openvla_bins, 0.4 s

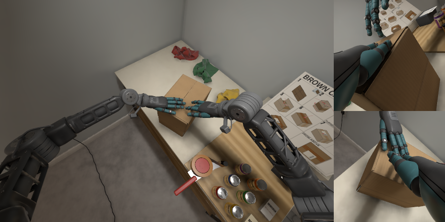R 170 47 602, 10 56 83, -68 -56 46, 19, tips 56 104 74, 27 144 97, 2 133 120, -18 145 97. L -5 4 719, 33 40 85, -94 23 26, 33, tips 56 -103 75, 27 -146 94, 4 -156 98, -18 -146 96. Base. Head 10 62. Camera 1598, 0 -47 -88

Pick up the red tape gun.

101 191 92 109 144 126 75 128 128 128 128 128 128 130 144 114 128 128 128 128 128 128 128 128 128 42 128 128 128 128 131 131 128 130 130 128 129 128 128 128 128 128 128
